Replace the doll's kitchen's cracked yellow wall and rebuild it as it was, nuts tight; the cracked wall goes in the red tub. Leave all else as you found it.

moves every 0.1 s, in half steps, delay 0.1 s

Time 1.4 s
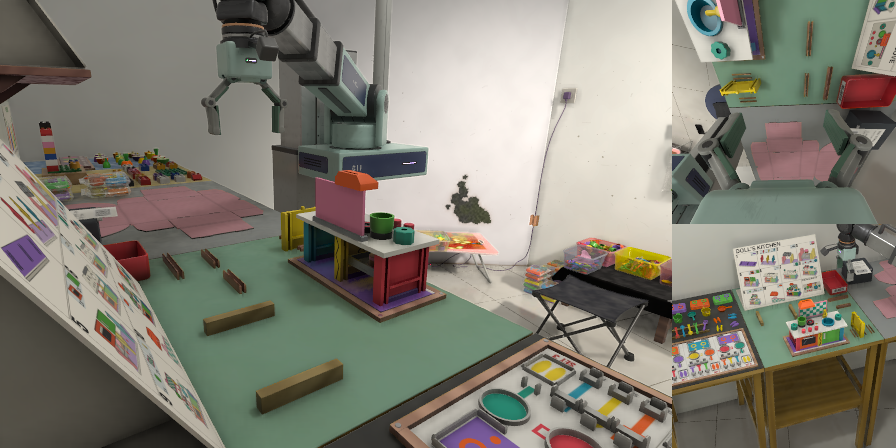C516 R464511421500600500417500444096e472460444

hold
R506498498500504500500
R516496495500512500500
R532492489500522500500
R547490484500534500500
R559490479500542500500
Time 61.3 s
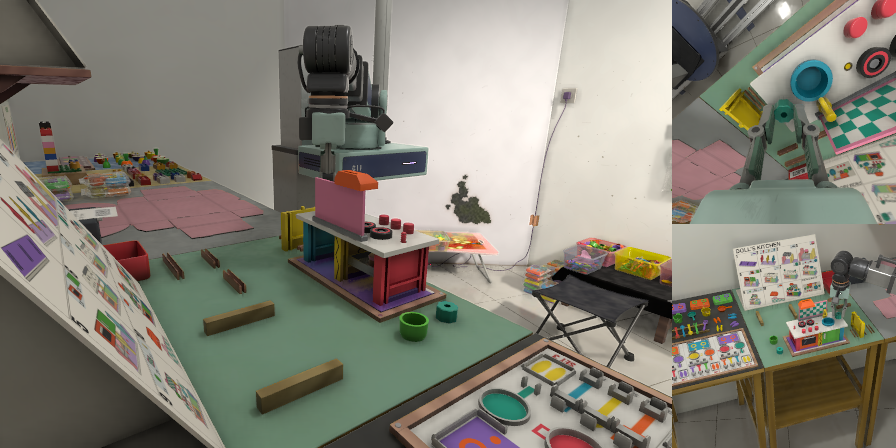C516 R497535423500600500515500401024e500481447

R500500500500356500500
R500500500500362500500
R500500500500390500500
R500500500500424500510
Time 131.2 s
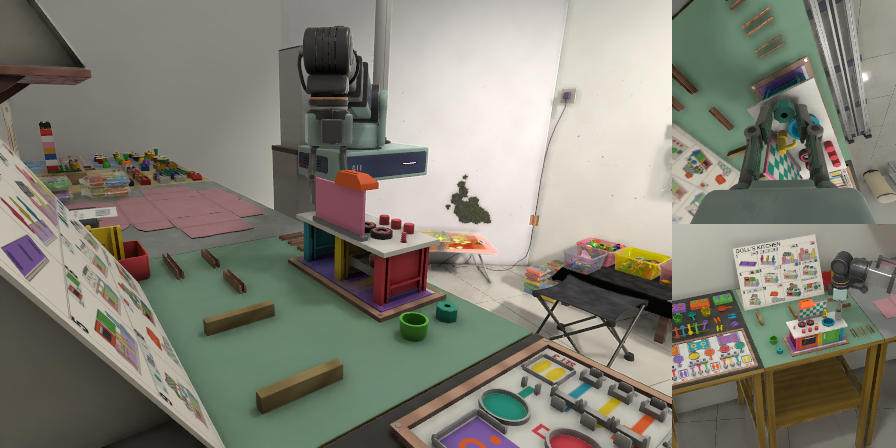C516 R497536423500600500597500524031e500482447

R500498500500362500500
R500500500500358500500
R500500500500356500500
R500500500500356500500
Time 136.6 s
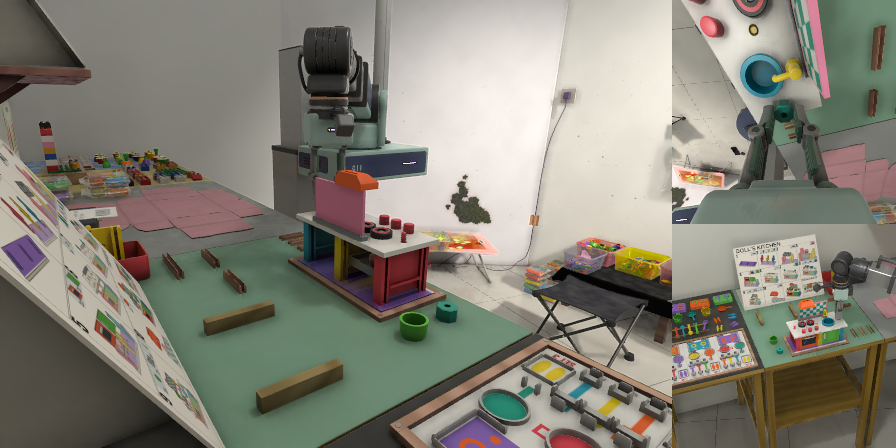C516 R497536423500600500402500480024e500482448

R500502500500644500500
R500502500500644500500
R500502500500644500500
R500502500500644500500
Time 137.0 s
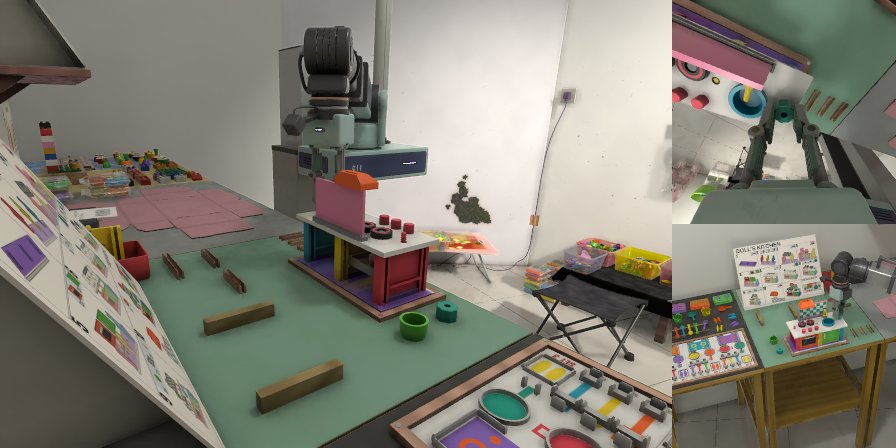C516 R497536423500600500419500559024e500482448

R500502500500644500500
R500502500500644500500
R500502500500644500500
R500502500500644500500
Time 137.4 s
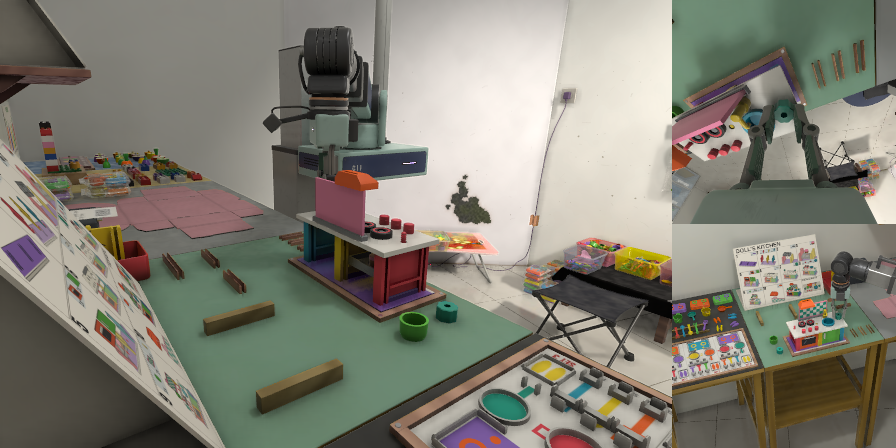C516 R497536423500600500489500599024e500482447

R500502500500644500500
R500502500500644500500
R500502500500644500500
R500500500500638500500
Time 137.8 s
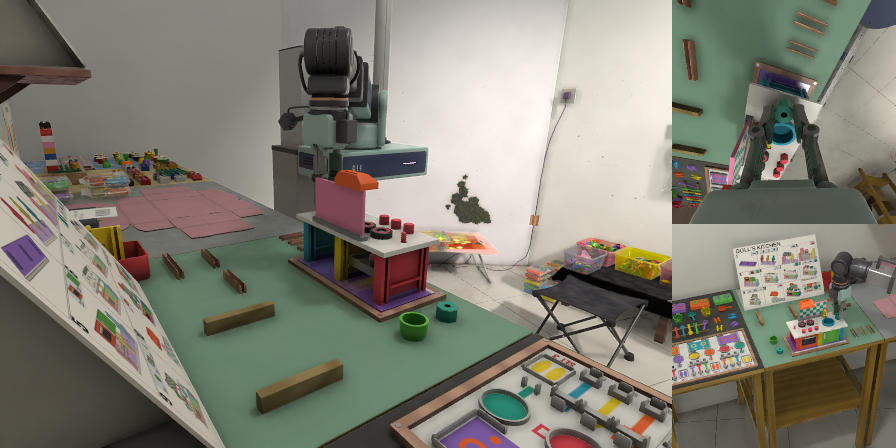C516 R497536423500600500566500575024e500482447

R500500500500610500500
R500500500500574500510
R500500500500538500507
hold
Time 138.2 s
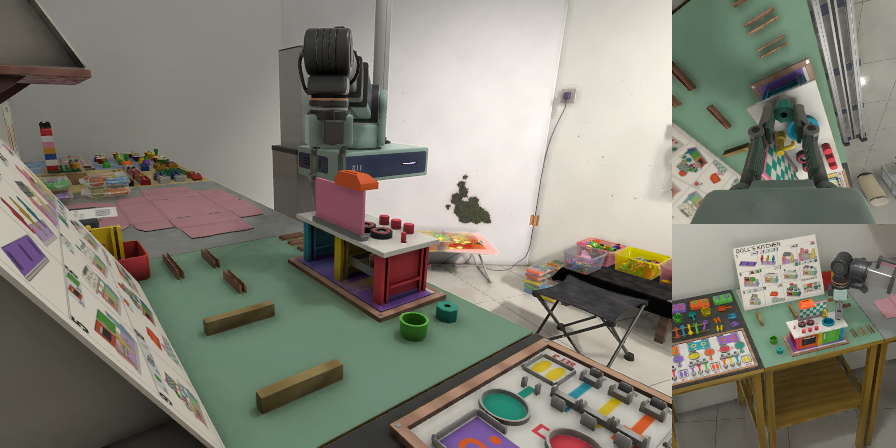C516 R497536423500600500598500522024e500482447

hold
R500500500500494500500
R500500500500454500500
R500500500500410500500
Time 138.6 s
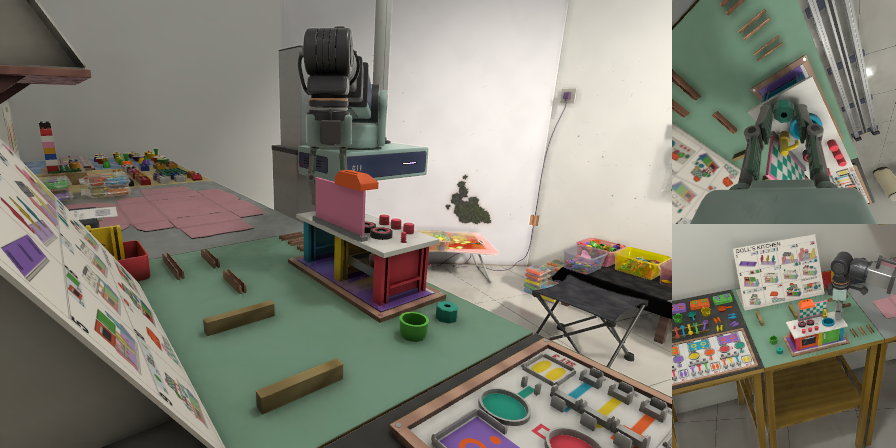C516 R497536423500600500599500511031e500482447

R500500500500374500500
R500500500500362500500
R500500500500358500500
R500500500500356500500
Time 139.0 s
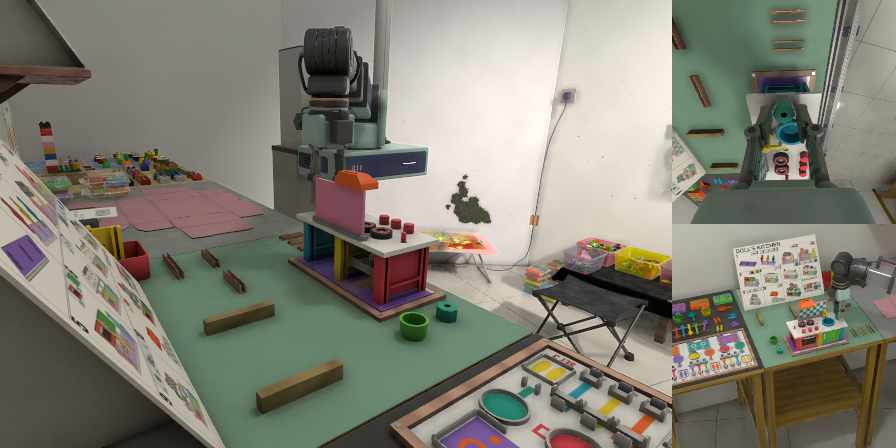C516 R497536423500600500576500565031e500482447

R500500500500356500500
R500500500500356500500
R500500500500356500500
R500500500500356500500
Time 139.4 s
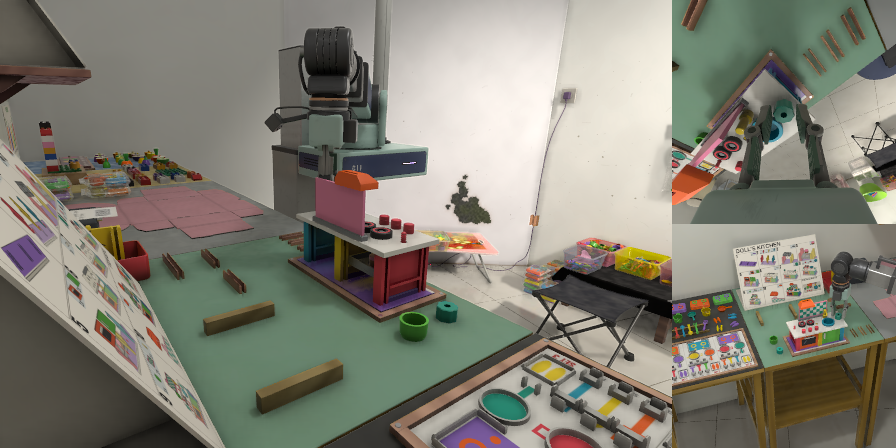C516 R497536423500600500503500600031e500482448

R500500500500356500500
R500500500500356500500
R500500500500356500500
R500500500500356500500
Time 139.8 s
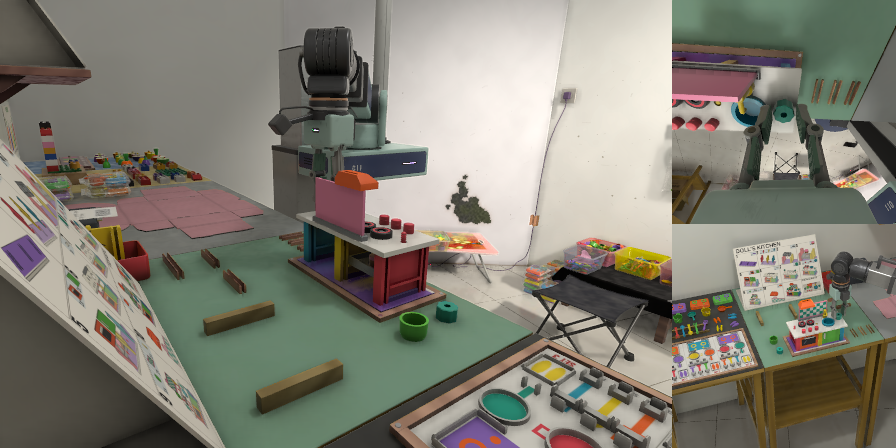C516 R497536423500600500428500569031e500482448

R500500500500356500500
R500500500500356500500
R500500500500356500500
R500500500500354500500
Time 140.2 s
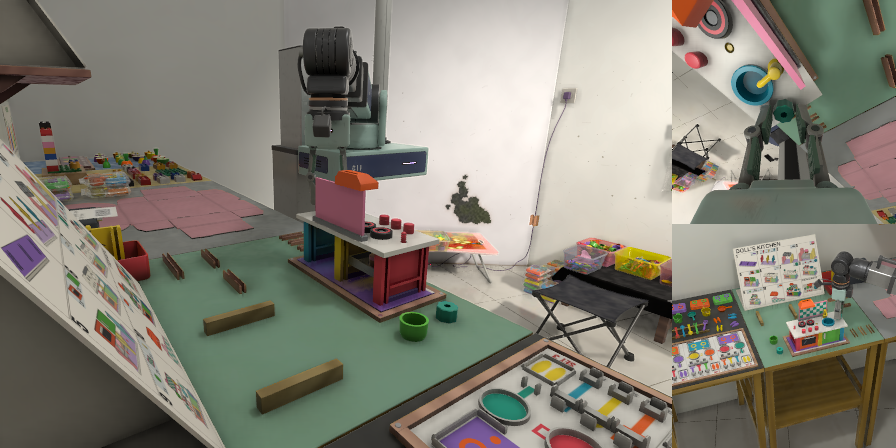C516 R497536423500600500400500493031e500482448

R500500500500354502500
R500500500500356502500
R502500500500356502500
R502500500500356500500
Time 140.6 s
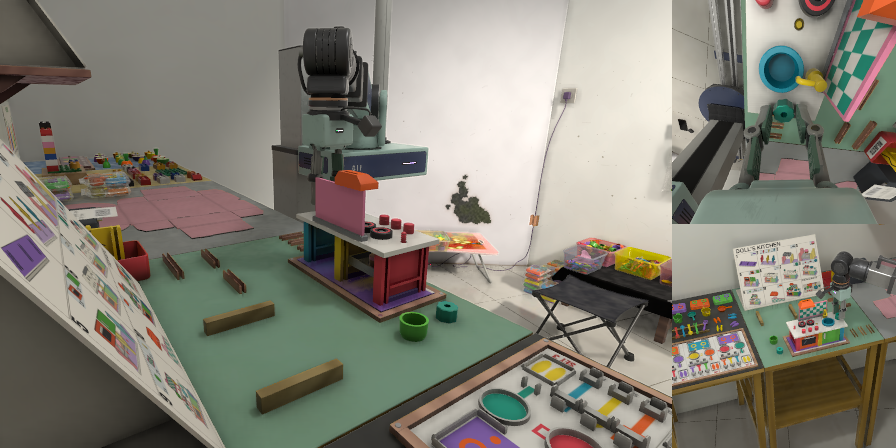C516 R497536423500600500439500421031e500482448

R500500500500356500500
R500500500500356500500
R500500500500356500500
R500500500500362500500
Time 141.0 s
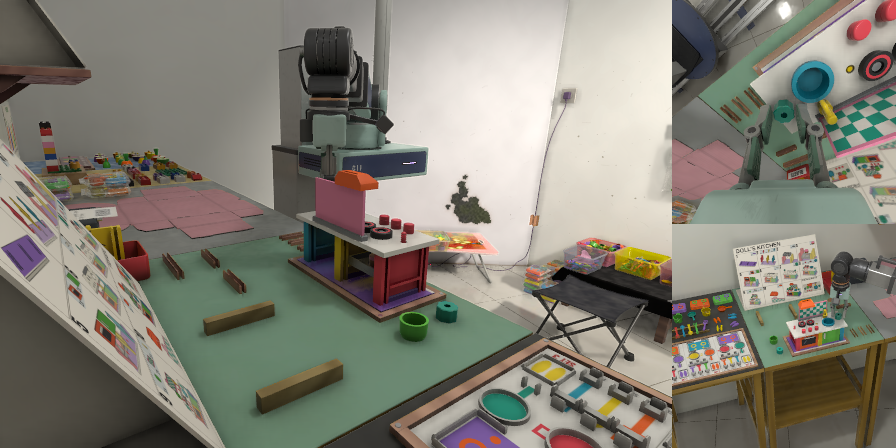C516 R497536423500600500517500401031e500482448

R500500500500388500500
R500500500500420500500
R500500500500456500500
hold
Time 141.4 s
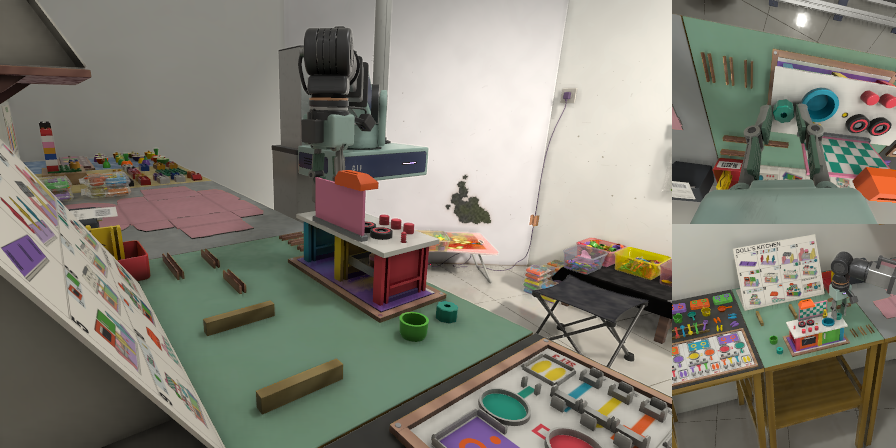C516 R497536423500600500576500435031e500482447

hold
R500500500500500500487
R500500500500500500500
hold
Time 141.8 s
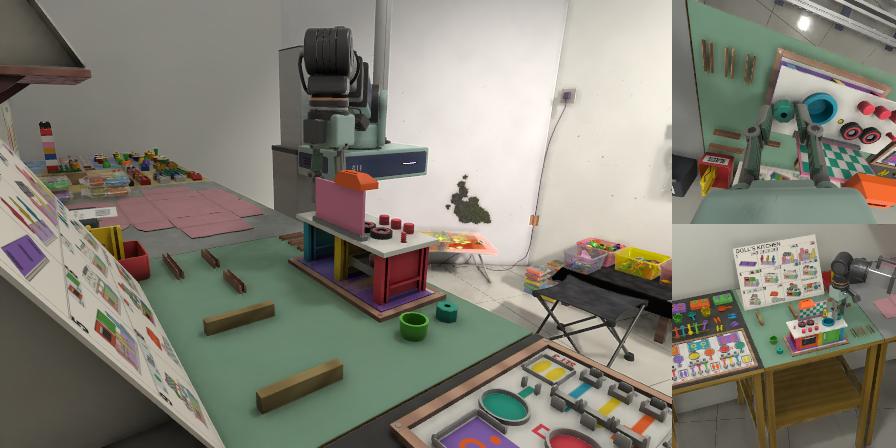C516 R497536423500600500581500441031e500482447

hold
hold
R500500500500500500493
R500500500500500500504
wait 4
R500502500500546500500
R500502500500592500500
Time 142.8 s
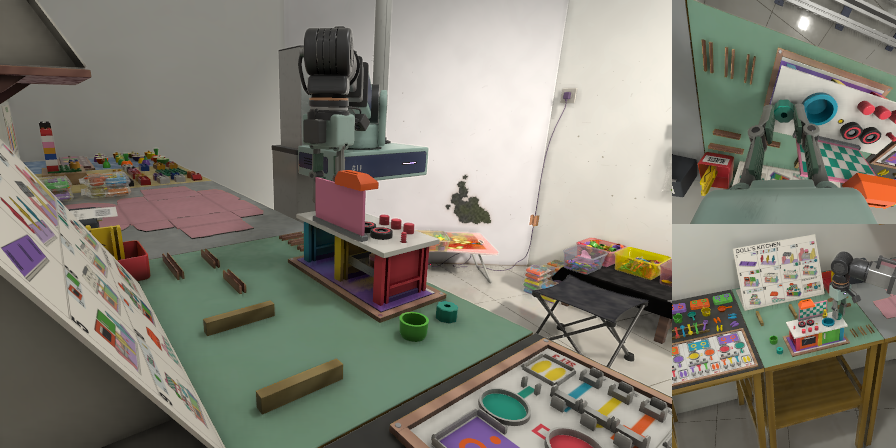C516 R497536423500600500581500441024e500482447

R500502500500630500500
R500502500500640500500
R500502500500644500500
R500502500500644500500
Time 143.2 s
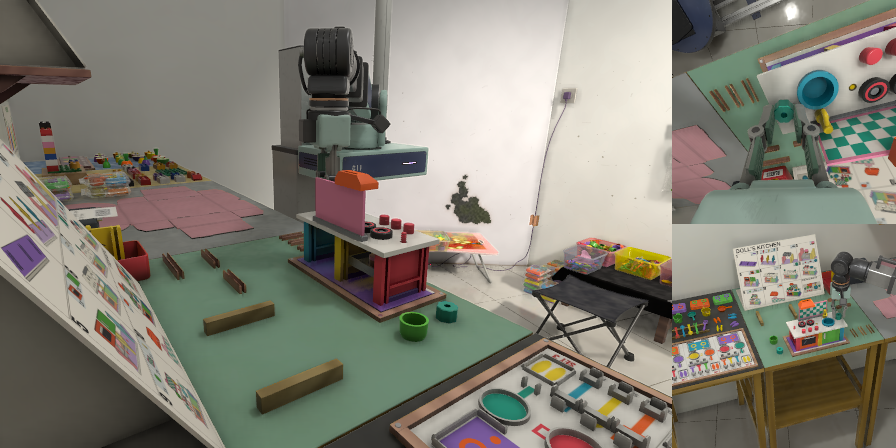C516 R497536423500600500533500405024e500482448

R500502500500644500500
R500502500500644500500
R500502500500644500500
R500502500500644500500
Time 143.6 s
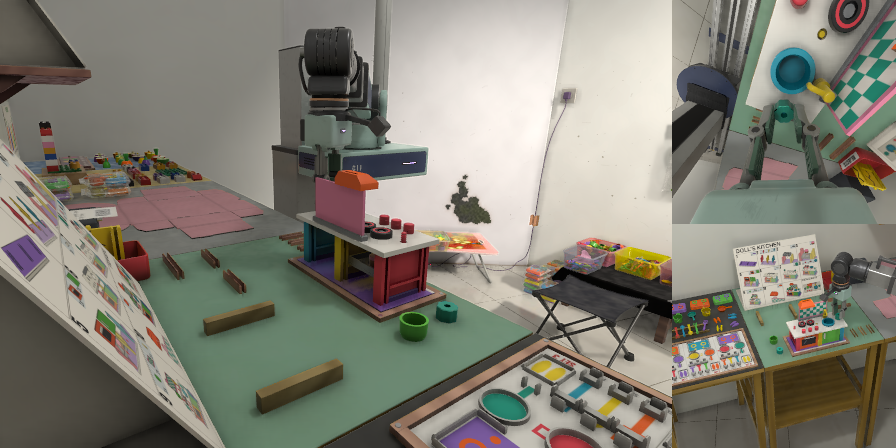C516 R497536423500600500443500418024e500482448

R500502500500644500500
R500502500500644500500
R500502500500644500500
R500502500500644500500
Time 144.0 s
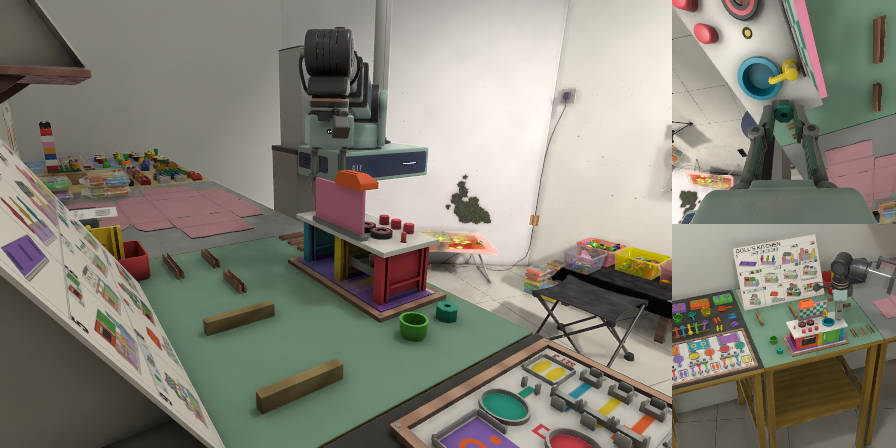C516 R497536423500600500403500476024e500482447

R500502500500644500500
R500502500500644500500
R500502500500644500500
R500502500500644500500
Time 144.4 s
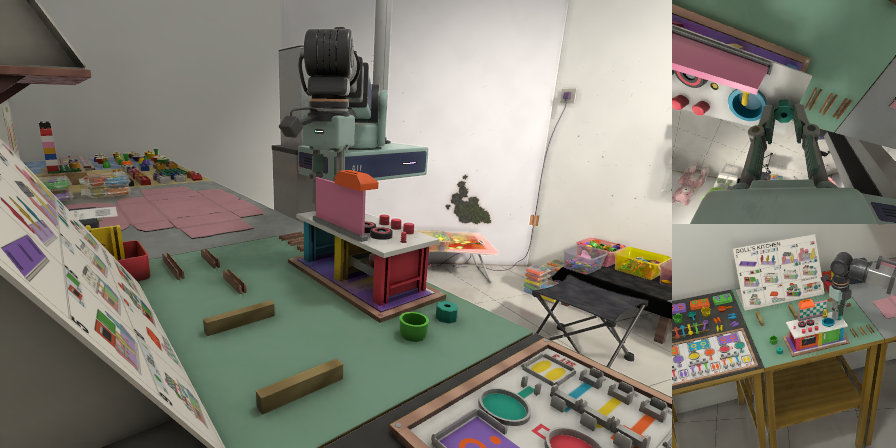C516 R497536423500600500423500564024e500482447

R500502500500644500500
R500502500500644500500
R500502500500644500500
R500502500500644500500
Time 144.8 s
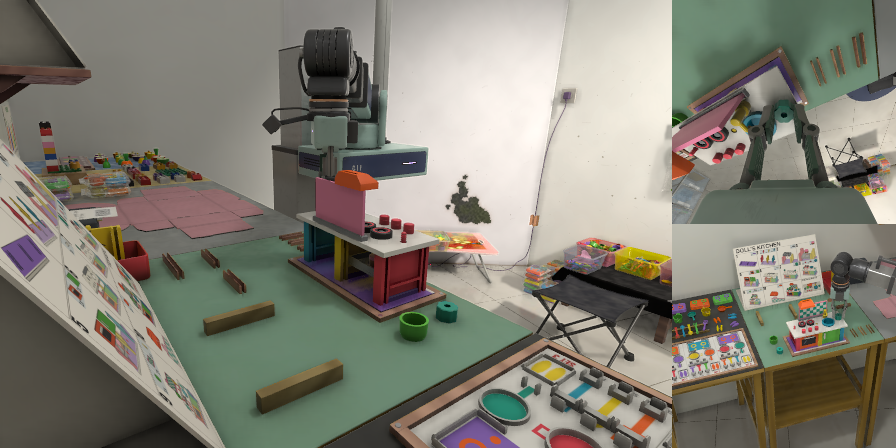C516 R497536423500600500496500600024e500483447

R500502500500646500500
R500502500500646500500
R500502500500644500500
R500502500500638500500
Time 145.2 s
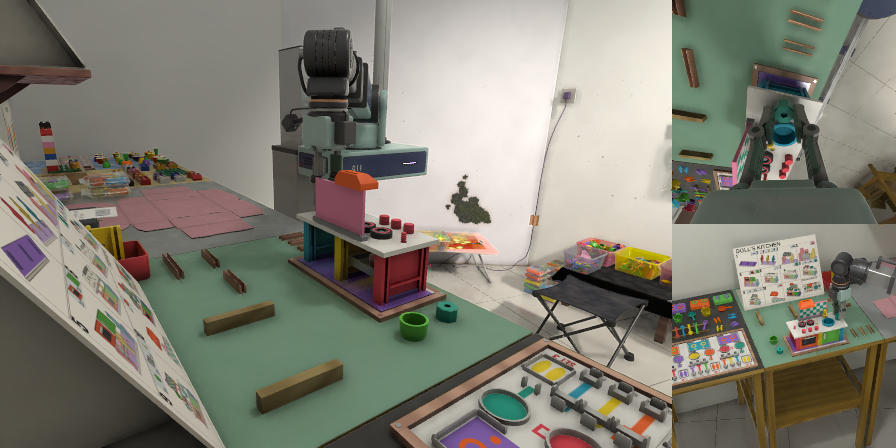C516 R497537423500600500572500570024e500483447

R500502500500612500500
R500502500500580500510
R500502500500544500507
hold
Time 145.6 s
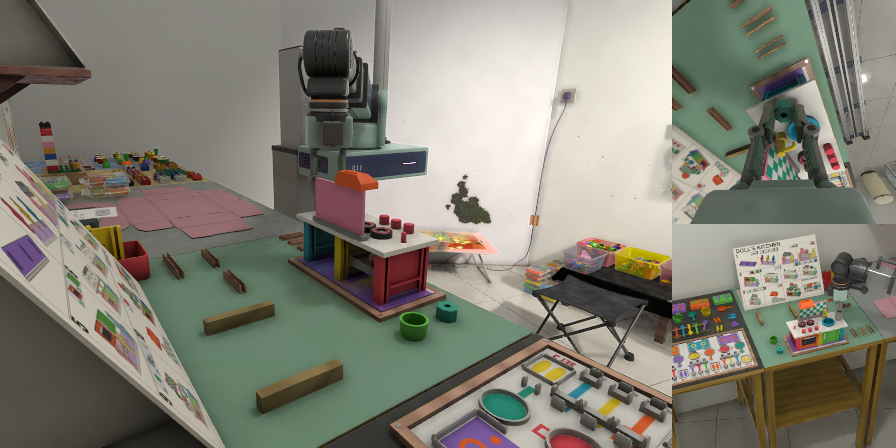C516 R497537423500600500599500515024e500483448

hold
R500498500500494500500
R500498500500454500500
R500500500500408500500
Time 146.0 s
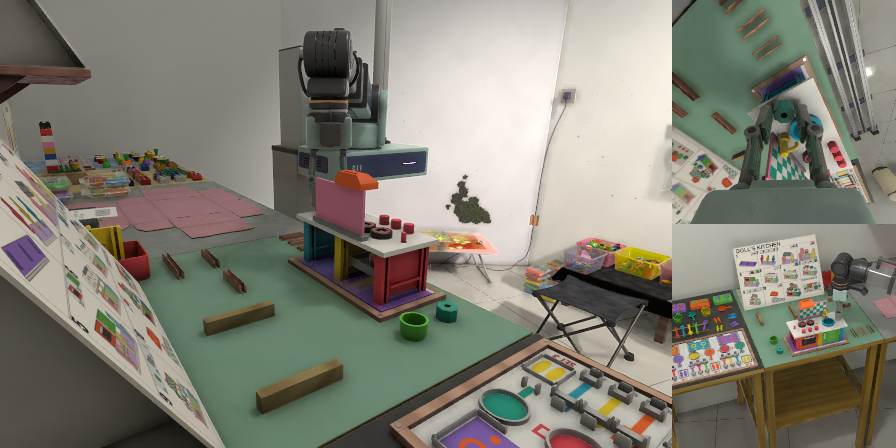C516 R497537423500600500599500511031e500483448

R500500500500374500500
R500500500500360500500
R500500500500358500500
R500500500500356500500
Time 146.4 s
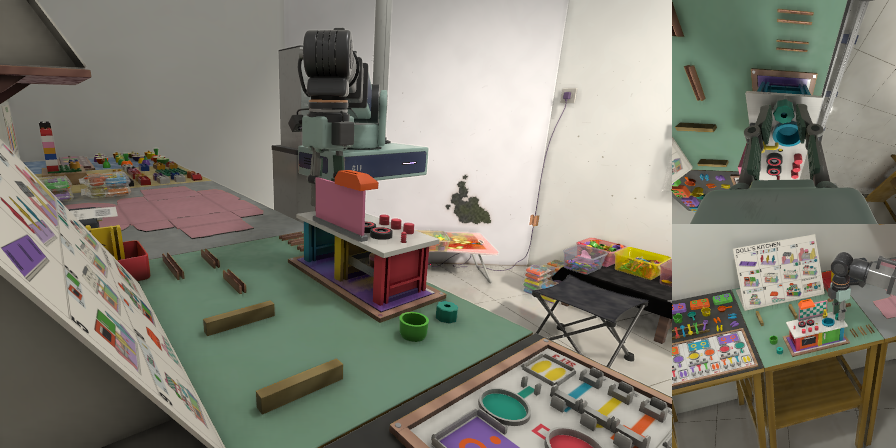C516 R497537423500600500575500566031e500483448

R500500500500356500500
R500500500500356500500
R500500500500356500500
R500500500500356500500
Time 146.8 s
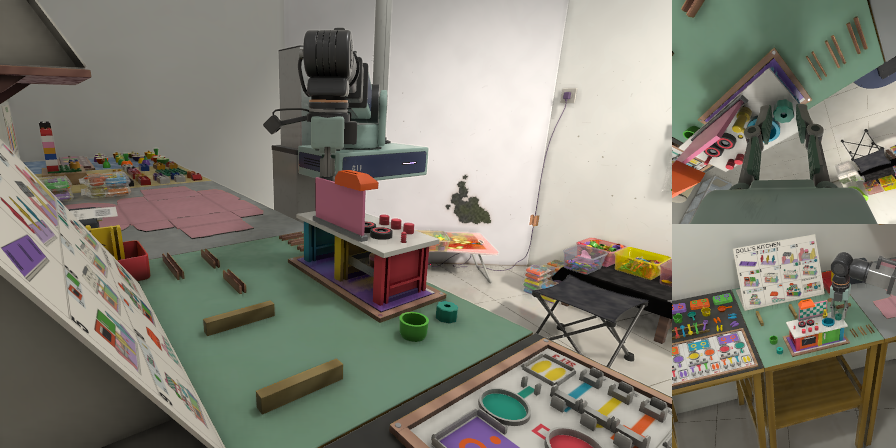C516 R497537423500600500492500600031e500483447

R500500500500356500500
R500500500500356500500
R500500500500356500500
R500500500500356500500
